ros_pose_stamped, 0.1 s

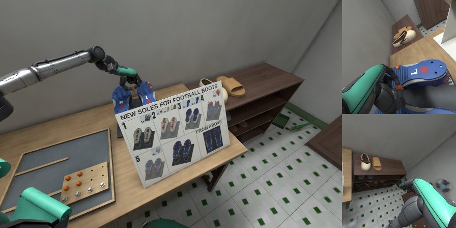R 481 -335 551, 0 0 -100, 100 0 0, 96, tips 15 -12 123, 21 106 124, 4 106 125, -13 107 122, -28 104 102. L 587 412 176, -1 -1 -100, -86 51 0, 4, tips 18 -33 106, 19 -59 108, 6 -45 62, -10 -43 56, -22 -42 51. Base. Head 20 39. Camera 128 29 555, 66 27 -71, 34 -94 -4
right_pose: {position: {x: 0.4806, y: -0.3347, z: 0.5510}, orientation: {x: -0.706, y: -0.708, z: 0.001, w: 0.001}}
right_gripper: {position: 0.0960}
right_thumb: {thumb_x: 0.0149, thumb_y: -0.0120, thumb_z: 0.1231}
right_index: {index_x: 0.0211, index_y: 0.1056, index_z: 0.1242}
right_middle: {middle_x: 0.0040, middle_y: 0.1063, middle_z: 0.1253}
right_ring: {ring_x: -0.0125, ring_y: 0.1067, ring_z: 0.1216}
right_little: {little_x: -0.0281, little_y: 0.1044, little_z: 0.1022}
left_pose: {position: {x: 0.5867, y: 0.4123, z: 0.1763}, orientation: {x: 0.497, y: -0.867, z: 0.002, w: 0.007}}
left_gripper: {position: 0.0041}
left_thumb: {thumb_x: 0.0176, thumb_y: -0.0331, thumb_z: 0.1061}
left_index: {index_x: 0.0191, index_y: -0.0592, index_z: 0.1084}
left_middle: {middle_x: 0.0065, middle_y: -0.0451, middle_z: 0.0625}
left_ring: {ring_x: -0.0104, ring_y: -0.0433, ring_z: 0.0556}
left_little: {little_x: -0.0220, little_y: -0.0418, little_z: 0.0505}
base: {forward: 0.0000, left: 0.0000, turn_left: 0.000}
head: {pan: 0.349, tilt: 0.681}

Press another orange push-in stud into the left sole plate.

right_pose: {position: {x: 0.4805, y: -0.3348, z: 0.5510}, orientation: {x: -0.706, y: -0.708, z: 0.001, w: 0.002}}
left_pose: {position: {x: 0.6243, y: 0.4122, z: 0.1669}, orientation: {x: 0.538, y: -0.843, z: -0.001, w: 0.002}}
left_gripper: {position: 0.0000}
left_thumb: {thumb_x: 0.0177, thumb_y: -0.0374, thumb_z: 0.1037}
left_index: {index_x: 0.0201, index_y: -0.0513, index_z: 0.1042}
left_middle: {middle_x: 0.0065, middle_y: -0.0443, middle_z: 0.0630}
left_ring: {ring_x: -0.0106, ring_y: -0.0436, ring_z: 0.0555}
left_little: {little_x: -0.0213, little_y: -0.0410, little_z: 0.0512}
base: {forward: 0.0001, left: 0.0000, turn_left: 0.000}
